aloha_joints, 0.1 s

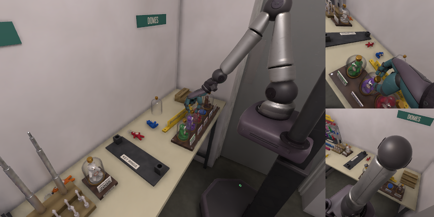R joints 29 28 44 134 -35 -8 10, 401 154 1001, -7 13 -99, 82 57 2, 24, tips 15 27 124, 24 65 126, 6 66 126, -10 41 61, -22 40 55. Torso joints 777. Base. Camera -43 797 1499, 62 -57 -54, -68 -73 0
[0.506, 0.484, 0.765, 2.340, -0.606, -0.137, 0.173, 0.25, 0.015, 0.027, 0.124, 0.024, 0.065, 0.126, 0.006, 0.066, 0.126, -0.010, 0.041, 0.061, -0.022, 0.040, 0.055, 0.777, 0.000, 0.000, 0.000]

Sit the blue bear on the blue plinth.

[0.506, 0.485, 0.766, 2.339, -0.606, -0.136, 0.174, 0.31, 0.015, 0.025, 0.124, 0.024, 0.070, 0.126, 0.006, 0.071, 0.125, -0.010, 0.041, 0.063, -0.022, 0.040, 0.057, 0.777, 0.000, 0.000, 0.000]
